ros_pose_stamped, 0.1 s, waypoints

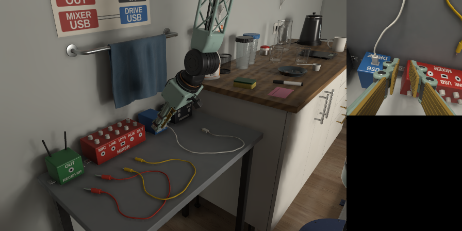R 405 -745 94, 5 -57 -82, 100 9 0, 25. Camera 1062 -55 584, -66 -62 -43, -67 74 -3
pose: {position: {x: 0.4053, y: -0.7453, z: 0.0943}, orientation: {x: 0.643, y: 0.706, z: -0.201, w: 0.220}}
gripper: {position: 0.0248}

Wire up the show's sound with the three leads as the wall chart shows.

pose: {position: {x: 0.4837, y: -0.7143, z: 0.0867}, orientation: {x: 0.603, y: 0.739, z: -0.190, w: 0.234}}
